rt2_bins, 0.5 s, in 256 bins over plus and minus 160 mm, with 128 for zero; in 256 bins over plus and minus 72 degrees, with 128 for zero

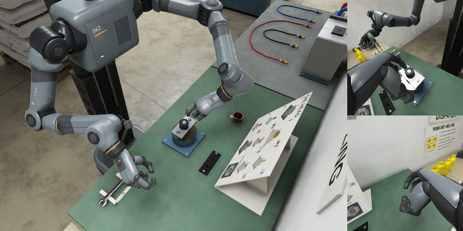R 571 -282 183, 51 50 -70, 71 -70 1, 9, tips 17 28 108, 26 64 109, 6 44 75, -13 40 66. L 515 48 168, -33 8 -94, 33 94 -3, 45, tips 17 -5 121, 27 -88 123, 6 -44 75, -13 -40 67. Base. Camera 871 -518 918, -43 49 -76, 78 63 -3

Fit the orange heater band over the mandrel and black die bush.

0 128 128 128 128 128 128 232 128 128 128 128 128 128 128 128 128 128 128 128 142 165 111 132 135 165 135 128 128 128 128 128 128 128 128 128 128 128 128 128 128 128
